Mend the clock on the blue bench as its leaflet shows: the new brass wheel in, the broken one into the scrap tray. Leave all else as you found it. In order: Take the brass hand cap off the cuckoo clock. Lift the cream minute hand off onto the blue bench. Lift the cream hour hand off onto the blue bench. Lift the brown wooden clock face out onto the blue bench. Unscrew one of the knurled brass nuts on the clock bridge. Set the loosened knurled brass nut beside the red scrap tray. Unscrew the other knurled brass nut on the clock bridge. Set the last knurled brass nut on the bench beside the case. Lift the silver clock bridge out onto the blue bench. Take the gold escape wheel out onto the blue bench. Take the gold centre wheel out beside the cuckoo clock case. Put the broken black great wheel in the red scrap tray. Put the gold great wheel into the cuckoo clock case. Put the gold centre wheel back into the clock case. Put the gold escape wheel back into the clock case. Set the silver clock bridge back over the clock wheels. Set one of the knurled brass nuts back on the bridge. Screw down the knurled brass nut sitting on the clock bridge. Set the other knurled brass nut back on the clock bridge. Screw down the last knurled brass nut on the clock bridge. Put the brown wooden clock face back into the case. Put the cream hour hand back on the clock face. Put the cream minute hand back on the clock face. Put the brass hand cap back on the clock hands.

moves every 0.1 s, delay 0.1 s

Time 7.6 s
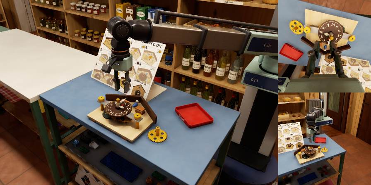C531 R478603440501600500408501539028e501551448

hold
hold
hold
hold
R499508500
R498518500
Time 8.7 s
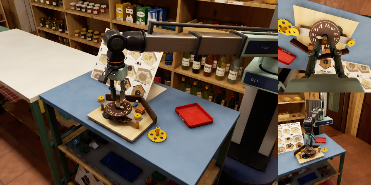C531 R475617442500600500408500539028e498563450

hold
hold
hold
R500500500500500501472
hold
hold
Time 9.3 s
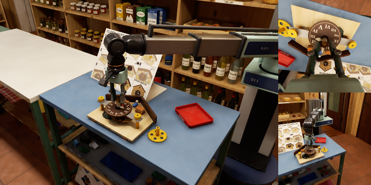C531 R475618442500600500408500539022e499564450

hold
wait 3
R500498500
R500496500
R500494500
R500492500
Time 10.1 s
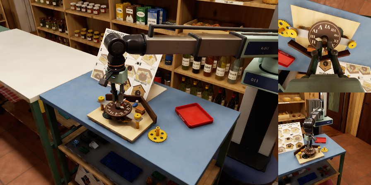C531 R475617442499600500408500539014e499563450

R500494500
R500497500
R500498500
hold
hold
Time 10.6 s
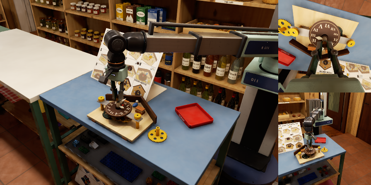C531 R475616442499600500408500539014e499562450

R500492500
R503484500
R516481499500503500500
R532484498500506500500
R549494497500507500500
R561504497500506500500
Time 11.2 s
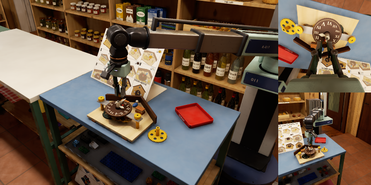C531 R481610441499600500409499542014e507557450

R566511497500506499500
R568514498500505499500
R566517497500505499500
R562521497500505500500
R552533497500505500500
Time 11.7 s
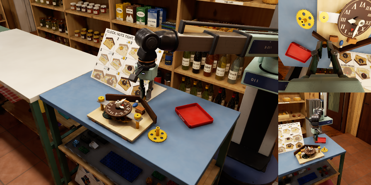C531 R506614440500600500413500549014e529561450

R541546498500505500500
R527557499500504499500
R517561499500503499500
R509553499500502500500
R504541500
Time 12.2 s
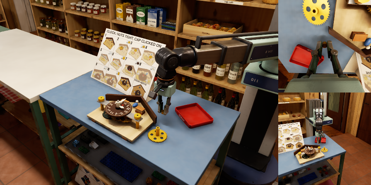C531 R523636439500600500416500555014e546582450

R501526500
R500516501
R500508500
hold
R500501500
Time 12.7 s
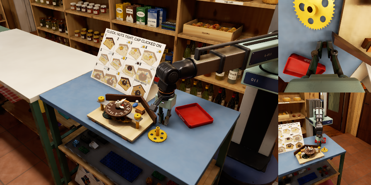C531 R524645439500600500417499555014e546588450

hold
hold
R500501500500501500514
hold
hold
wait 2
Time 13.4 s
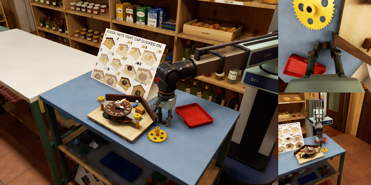C531 R524645439500600500417499556028e546588450

hold
R500496500
R500489500
R500477500
R500462500
R498450500500499500500
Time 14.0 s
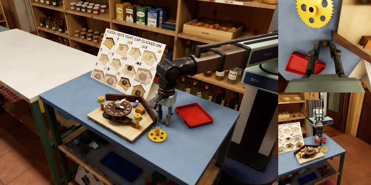C531 R523639439499600500417499556028e546582450

R493442501500497500500
R485443501500496500500
R476448501500495499500
R465459501500495499500
R455472502500495500500
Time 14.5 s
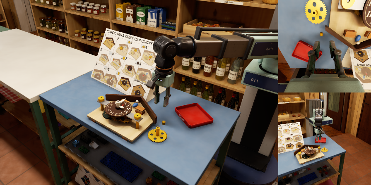C531 R517616440500600500414500551028e539563450

R446484503500496500500
R440491503500496500500
R437494503500495500500
R436495503500495500500
R438499504500494500500
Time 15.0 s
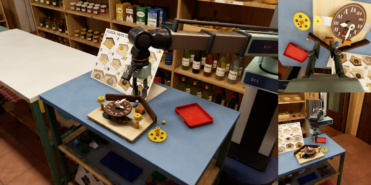C531 R492611441500600500411500545028e515558450

R442506503500493500500
R455514502500493501500
R473521501
R489523500
R497520500
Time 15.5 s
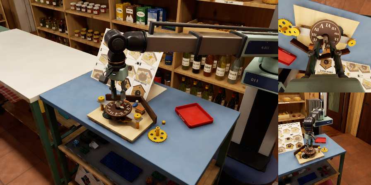C531 R475617442500600500408500538028e499563450

R499514500
R500507500500500500500
hold
hold
hold
R500500500500500500481
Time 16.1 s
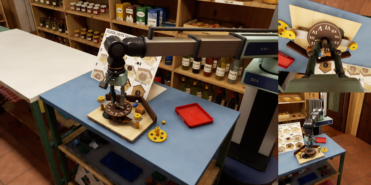C531 R475621442500600500408500538028e499566450

hold
hold
hold
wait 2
R500499500
R500493500
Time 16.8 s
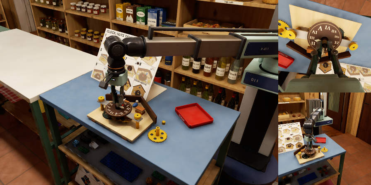C531 R475621442500600500408500538015e499566450

R500485500
R500476500
R502472501500502500500
R513479506500511500500
R526491511500521500500
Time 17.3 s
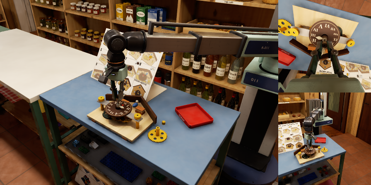C531 R475614442500600500408500539015e499560450

R540506516500524500500
R547518519500523500500
R551526521500520500500
R552529522500518499500
R552530521500517499500
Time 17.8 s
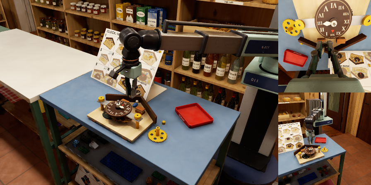C531 R491616448499600500423500564015e514563456

R552531521500517499500
R551532521500518500500
R548534520500519500500
R541538517500520500500
R532540513500520500500
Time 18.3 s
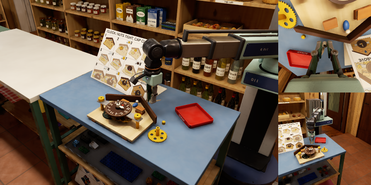C531 R514631458500600500445500583015e539577466

R520536508500516500500
R510529504500511500500
R503520501
R500513500
R500507500500501500500
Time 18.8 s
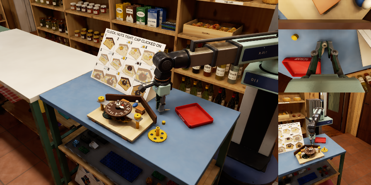C531 R521644460500600500461500592015e544587468

hold
hold
hold
R500500500
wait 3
R500500500500500500513
hold
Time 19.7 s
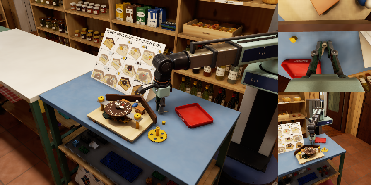C531 R521645460500600500462500592015e544588468

hold
hold
R500497500
R500490500
R498480500500503500500
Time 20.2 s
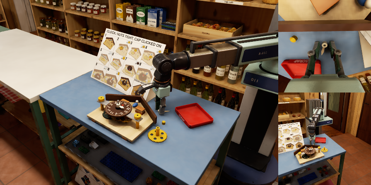C531 R521644460500600500462500592028e544587468

R492470497500510500500
R482463493500517500500
R469458488500520500500
R459458483500521500500
R451460480500520500500
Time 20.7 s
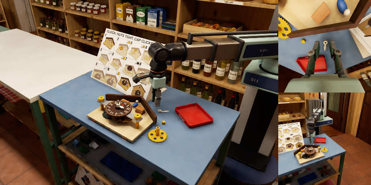C531 R514631458500600500479500598028e540577467

R448462478500519500500
R446465478500518500500
R445467478500518500500
R444471477500519500500
R446479478500522500500
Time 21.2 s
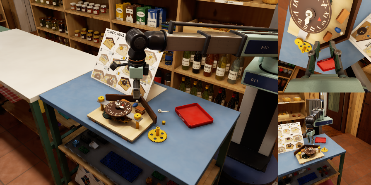C531 R489614448500600500510500600028e513561456

R452494480500526500500
R463510485500525500500
R478526491500517500500
R490532496
R497528499
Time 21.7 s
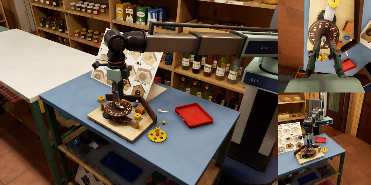C531 R475618442501600500538499593028e498564450

R500520500
hold
hold
hold
hold
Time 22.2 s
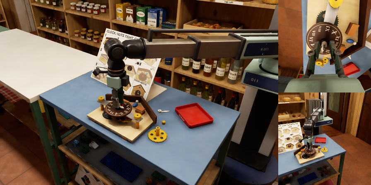C531 R475623442500600500538500592028e499568450

R500500500500500500481
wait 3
R500500500
hold
hold
R500494500
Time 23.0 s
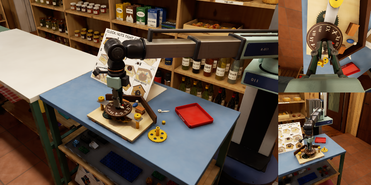C531 R475623442500600500538500592015e499568450

R500486500
R500475500
R501466500499501500500
R510468502499506500500
R523478504500513500500
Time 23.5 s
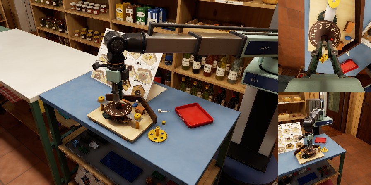C531 R475615442500600500539500592015e499562450

R539495507500516500500
R551510509500515500500
R557521510500514500500
R559526510500512500500
R558529509500512500500
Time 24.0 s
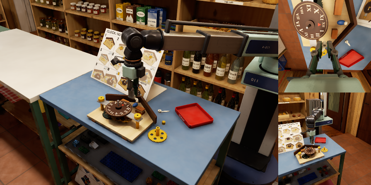C531 R496617445500600500558500581015e519563454

R557530510500511500500
R555533510500512500500
R554536509500512499500
R547540508500513500500
R539544506500513500500
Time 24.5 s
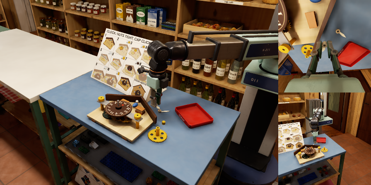C531 R519631449500600500571500570015e542576459

R526541504500512500500
R515534503500509499500
R506524501
R501515500
R500508500
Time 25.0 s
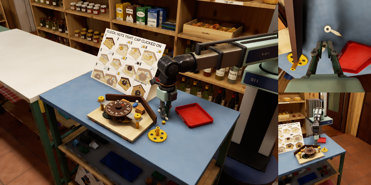C531 R526644450500600500579500561015e548587460

hold
hold
R500502500500500501513
hold
hold
R500500500500500500500
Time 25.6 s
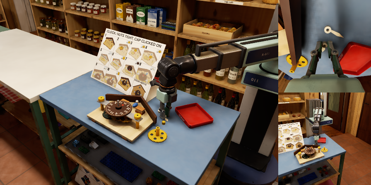C531 R526645450500600500579500561028e549588460

R500496500
R500490500
R498480500500502500510
R493466499500506500500
R483457498500510500500
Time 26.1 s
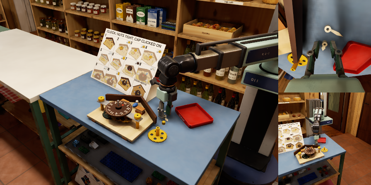C531 R525641450500600500580500560038e548583460

R471453495500513500500
R460455493500513500500
R452460492500512499500
R448463491500512499500
R445467490500511500500
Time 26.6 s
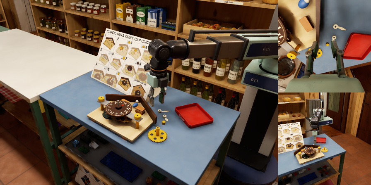C531 R513624448500600500588500547038e537570458

R444468490500511500500
R443471490500511500500
R444475491500512500500
R448485492500512500500
R455499492500512501500
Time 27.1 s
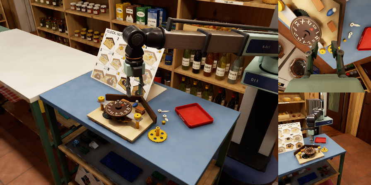C531 R488610444500600500596500530038e508557452

R464519494500513501500
R475534495500513501500
R486541498500509500500
R494537499
R498528500
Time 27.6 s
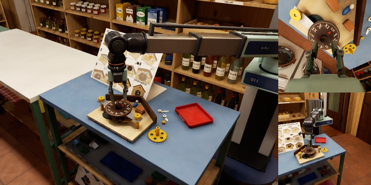C531 R475620442500600500599500514038e498567450

R500518500
hold
hold
hold
R500500500500500500481
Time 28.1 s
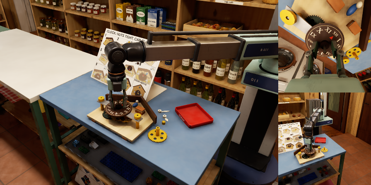C531 R475626442500600500599500513038e499571450

hold
hold
hold
hold
R500494500
R500485500500500500492
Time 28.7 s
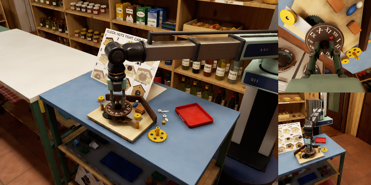C531 R475626442500600500599500513024e499571450

R500470500
R500457499
R503456496500503500500
R509461492500506500500
R521477482500509500500
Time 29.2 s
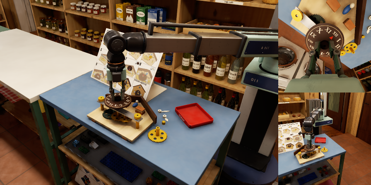C531 R476612441500600500599500511024e499558449

R534490471500510500500
R544503462500510500500
R548510459500509500500
R549515458500508500500
R549519458500508500500
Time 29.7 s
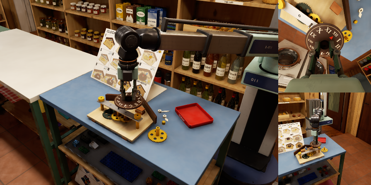C531 R489610430500600500600500499024e512557440

R548522458500508499500
R548524459500507499500
R547526459499507500500
R546528459499507500500
R546530460499507500500
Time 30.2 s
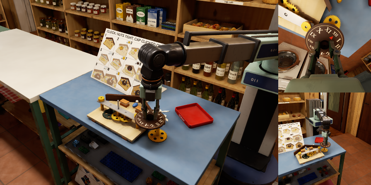C531 R511620410500600500599500487024e534567422

R545532461500508500500
R542535464500509500500
R538538467500510500500
R527536476499509500500
R517531485499507499500
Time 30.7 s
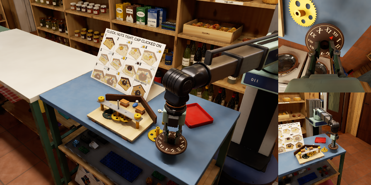C531 R527633396499600500597501476024e547577411

R508523494499505499500
R503515498
R501508499500501500500
hold
hold
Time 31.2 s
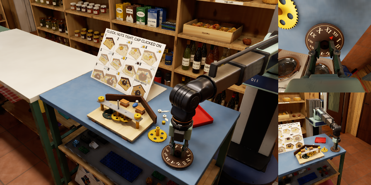C531 R531642392500600500595500469024e551586409

R500501500
hold
hold
R500501500500500500514
hold
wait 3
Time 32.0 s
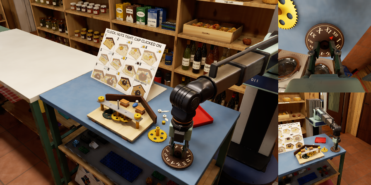C531 R532643392500600500595500469039e551586409

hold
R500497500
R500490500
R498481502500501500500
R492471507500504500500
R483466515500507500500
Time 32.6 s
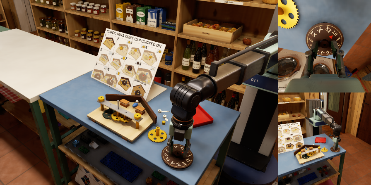C531 R531639393500600500595500468038e550581409

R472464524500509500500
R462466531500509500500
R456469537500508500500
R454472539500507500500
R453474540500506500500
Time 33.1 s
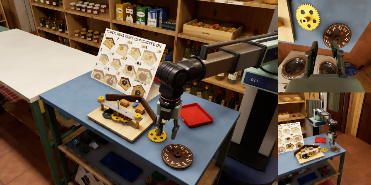C531 R518625404500600499590500457038e536569420

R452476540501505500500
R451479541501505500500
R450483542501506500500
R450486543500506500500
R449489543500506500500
